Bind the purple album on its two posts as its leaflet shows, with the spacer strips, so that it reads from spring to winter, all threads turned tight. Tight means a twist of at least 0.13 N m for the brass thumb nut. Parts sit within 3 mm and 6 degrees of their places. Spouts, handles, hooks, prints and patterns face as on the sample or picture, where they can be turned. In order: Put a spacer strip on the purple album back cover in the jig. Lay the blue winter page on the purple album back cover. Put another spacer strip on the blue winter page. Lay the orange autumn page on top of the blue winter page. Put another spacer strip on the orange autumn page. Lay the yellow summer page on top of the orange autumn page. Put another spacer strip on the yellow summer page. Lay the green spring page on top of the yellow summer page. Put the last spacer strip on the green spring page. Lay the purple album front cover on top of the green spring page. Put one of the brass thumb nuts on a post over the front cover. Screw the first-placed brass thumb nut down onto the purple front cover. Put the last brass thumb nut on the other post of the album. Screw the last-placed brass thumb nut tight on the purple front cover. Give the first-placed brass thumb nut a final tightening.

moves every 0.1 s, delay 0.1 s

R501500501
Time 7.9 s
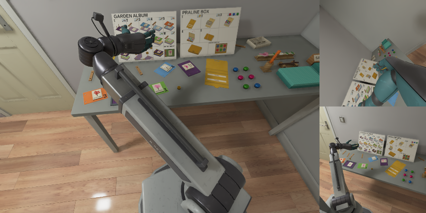C555 R479575391508514599598514490093t515490622i521603619m504605623r487605619l472601598e464576329

Rm500499500
Ri498500500m500485501r500493502l500498501
Ri496500500m500461494r500464501l501481507
Ri495500500m501443477r501442485l504457503
Rm502450466r503440464l509440482
Rm502471471r504463462l509453467
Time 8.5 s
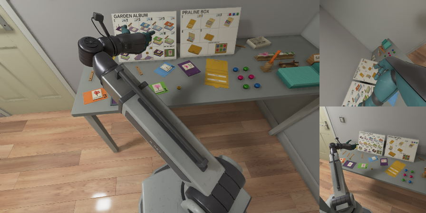C555 R479575391508514599599514490070t515490622i517603619m505547604r489547607l475557602e464576329

Rr503485473l507475471
Rm501497494r501498490l502495487
Rr500499494l502498494
R499495505503499500500t500504500i499497501l501499497
R495488510508497499500t500508500i499494502
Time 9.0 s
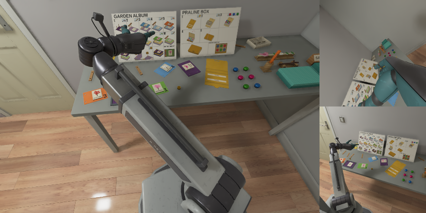C555 R478574392507513599599514491064t515491622i516603619m507536587r491532579l481533572e464576330

R490478516514494497500t500510500i500491503r500499499
R484469522519491496500t500510499i500490502
R478464523522488495500t500510496i500490497
R474463522522486494500t500511489i500490491
R470465519521484493500t500510487i500490486
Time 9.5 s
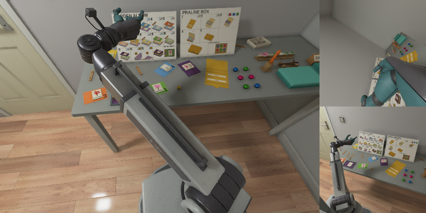C555 R468558401491481598599507511038t515508617i515587618m507536587r491531579l481532571e462577335

R467467517521483492500t501509489i501490487
R463471514519481491500t501509493i501490492
R459475512517480489500t502510495i502490497
R456480510514479488500t501510497i501494499
R453486509512478488500i501492497m500499498r500499498l501500499
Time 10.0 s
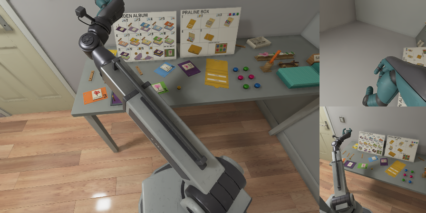C555 R446542407456457579590484541016t517523605i517571605m507536587r491531579l481532571e460579342

R452493508509477487500t500500499i500499500m500500499r500500499l501500500
R451501508507477485500t500501500i500499501
R452509507503478484500t500504498i501494498m500500499r500500499l501500499
R454516507500479483500t501514495i503484493m500498496r500499496l501500497
R457523507497480483500t500500501i500501500m500500501r501500500l500501501
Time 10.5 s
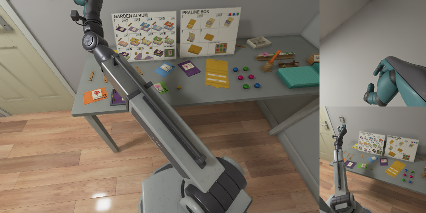C555 R419544409421467551561459568003t517531602i519562602m507535585r491531577l482532569e459581350

R460529508495482482500t500496502r500500501
R465535509492484482500i498509504l500501502
R470539510490486481500
R476542510489488482500
R482544511488490482500
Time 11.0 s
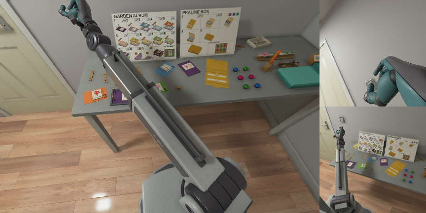C555 R401563412404499529526457586010t517527604i517568605m507536587r491531578l481533570e458584358

R488546512487493482500
R493549514485496482500
R498549514484498482500
R502549513484499482500
R507548513484501483500
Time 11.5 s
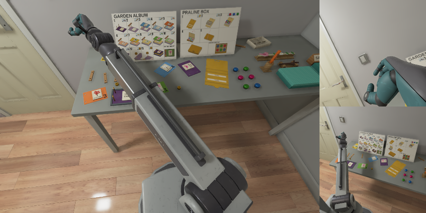C555 R397590418408535517508475597010t517527604i517568605m507536587r491531578l481533570e458587365

R511548513484503483500
R516547513484505483500
R521545513485506483500
R525543513485508483500
R528540512485510484500
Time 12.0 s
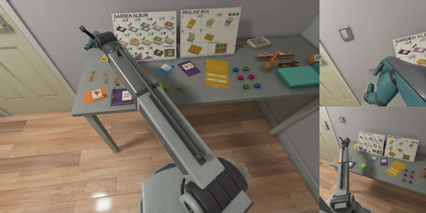C555 R406615424424564511513499599010t517527604i517568605m507536587r491531578l481533570e458590372

R531539511485512484500
R534536510486513484500
R538533509487514484500
R541530508488515484500
R543527507488517484500
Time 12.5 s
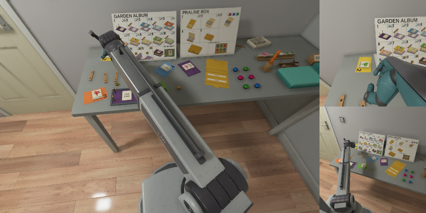C555 R425635429447584508538516591010t517527604i517568605m507536587r491531578l481533570e459593378

R544524506489519484500
R546521504490520484500
R548517502492521484500
R549513500493522483500
R550509499493524483500
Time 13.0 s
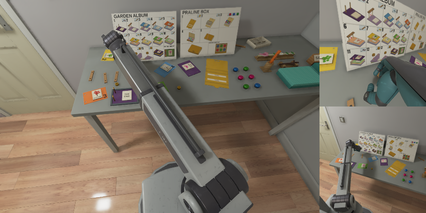C555 R450645430475597508572513568010t517527604i517568605m507536587r491531578l481533570e459597385

R545505498495522484500
R535502497497518487500
R522501497498511491500
R510500499499505496500
hold
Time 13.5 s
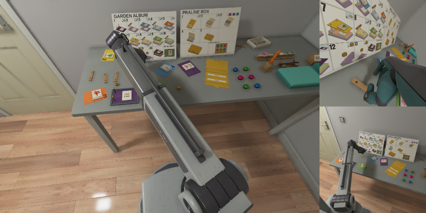C555 R467647429496600507589500546010t517527604i517568605m507536587r491531578l481533570e460599389

hold
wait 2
R501501501
hold
Re500500500
Re500499500
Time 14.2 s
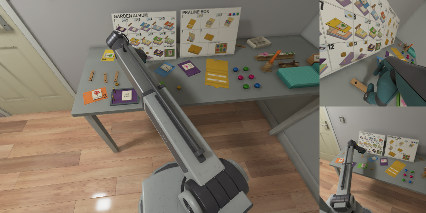C555 R467647429496600507589500546010t517527604i517568605m507536587r491531578l481533570e460599390

Re499499500
Re499499500
Re499499500
R500501500e499500501
Re500499500
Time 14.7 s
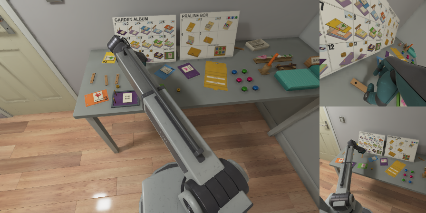C555 R468652431496600507589500545010t517527604i517568605m507536587r491531578l481533570e460603391

Re500498501
R501500501e500498501
Re500498501
Re500497501
Re500497500
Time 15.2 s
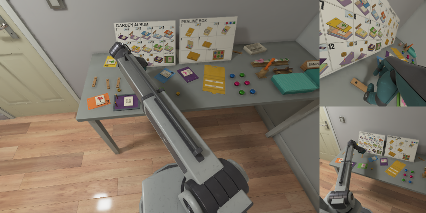C554 R464658435496600507590500543010t517527604i517568605m507536587r491531578l481533570e456608396

Re500498501
Re500497501
Re499496500
Re499497501
Re499497501
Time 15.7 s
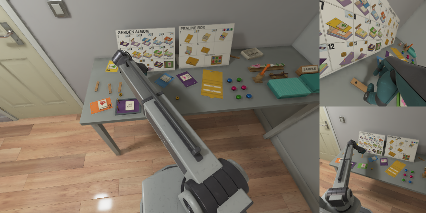C555 R468670434496600507589500545010t517527604i517568605m507536587r491531578l481533570e460618394

Re499497501
Re500496502
Re499496501
Re499497501
Re500497501
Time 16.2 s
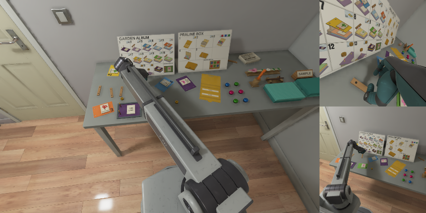C555 R467683430496600507590500544010t517527604i517568605m507536587r491531578l481533570e459630390

Re499497501
Re500497501
Re499496501
Re499496501
Re500496502
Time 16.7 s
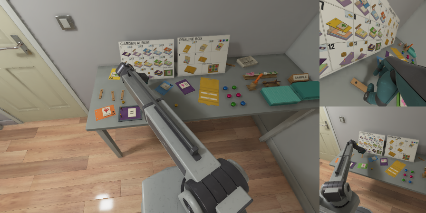C555 R467692435496600507589500545010t517527604i517568605m507536587r491531578l481533570e460638396

Re500496502
Re499497501
R500499501
Re500497502
Re500498501
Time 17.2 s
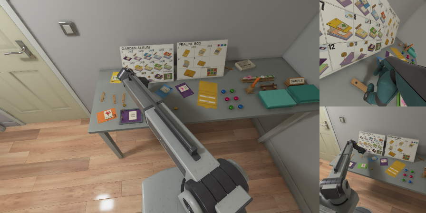C555 R462702432496600507589500545010t517527604i517568605m507536587r491531578l481533570e454647393

hold
hold
hold
hold
hold
R497507505
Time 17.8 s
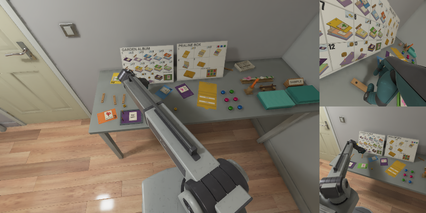C555 R466704431496600507589500545010t517527604i517568605m507536587r491531578l481533570e458648392

R493516509
R491522512
R491522512
R493521510
R496518506500499500500
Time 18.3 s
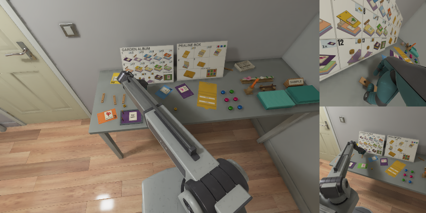C555 R462713436496600507589500545010t517527604i517568605m507536587r491531578l481533570e454657397

R499514503
R500510501
hold
hold
hold
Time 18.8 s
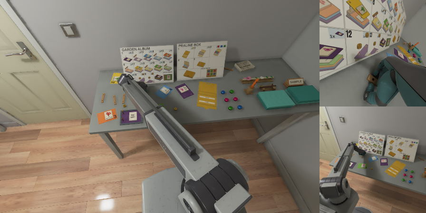C555 R461718437496600507589500546010t517527604i517568605m507536587r491531578l481533570e453661398

Rt500504500i500497500
Rt500505500i501496500
Ri501496500
Ri501495500
Rt500502500i500495499
Ri500495499
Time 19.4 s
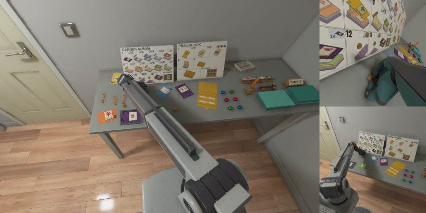C555 R461718437496600507589500546002t517532604i519563605m507536587r491531578l481533570e453661398

Rt500499500i500499500
Rt500501498i500497498m500500499r500500499l501500499
Rt501504497i501495497m500498496r500499496l502499497
Rt501506497i501494496l502499496
Ri501494497m500498496r500499496l502499496
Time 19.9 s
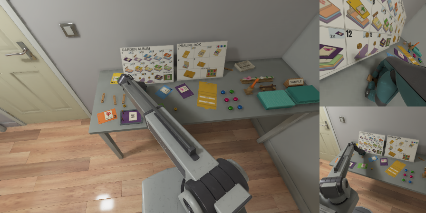C555 R461718437496600507589500546000t518533604i519560603m507535584r492530575l482532568e453661398

Rt500507497i501493497m500498496r500499496l502499496
Rt500506497i501494498m500498496r500499496l501499496
Rm500499496r500499496l501499496
Rm500499496r500499496l501500497
Rt500506496i501493497m500499496r500499496l501500497
